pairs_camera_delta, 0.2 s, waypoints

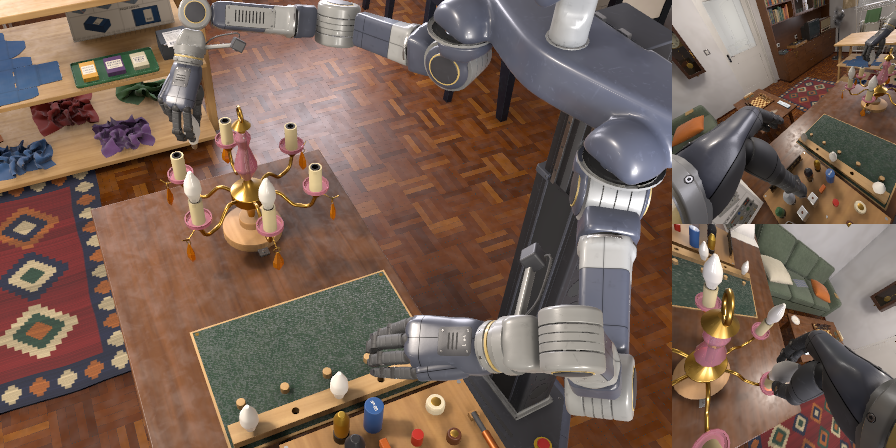R -303 -200 1513, -1 70 71, -26 69 -68, 27, tips 14 26 124, 23 68 125, 6 68 125, -10 43 56, -22 42 51. L 110 162 938, -13 35 93, 98 16 8, 96, tips 15 12 123, 21 -106 124, 4 -106 125, -13 -107 122, -28 -104 102. Base. Camera 1217, 0 -70 -72

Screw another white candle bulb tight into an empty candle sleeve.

R: position x=+21 y=-35 z=+33 rotation rx=+0.0 ry=-3.1 rz=-4.0 grip=-15 thumb thumb_x=+1 thumb_y=+14 thumb_z=-3 index index_x=-1 index_y=-6 index_z=-1 middle middle_x=+0 middle_y=-7 middle_z=-2 ring ring_x=+0 ring_y=+0 ring_z=+0 little little_x=+0 little_y=+0 little_z=+0 | base forward=+0 left=+0 turn_left=+0.0
